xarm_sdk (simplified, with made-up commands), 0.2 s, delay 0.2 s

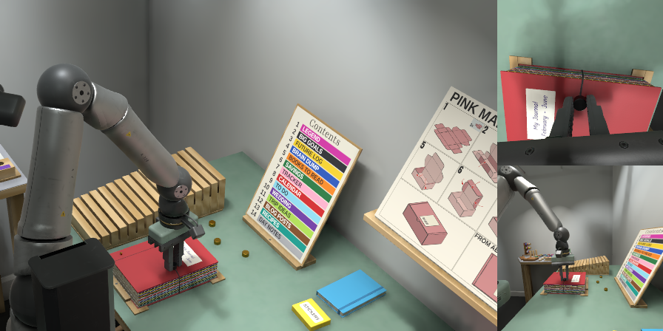R 178 -357 73, 0 0 -100, -20 98 0, 17. Camera -1069 356 1282, 68 -49 -54, -56 -83 6
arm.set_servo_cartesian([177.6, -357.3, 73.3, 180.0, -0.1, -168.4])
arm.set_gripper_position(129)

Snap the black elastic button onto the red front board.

arm.set_servo_cartesian([178.1, -357.4, 67.1, 180.0, 0.0, -168.4])
arm.set_gripper_position(1)
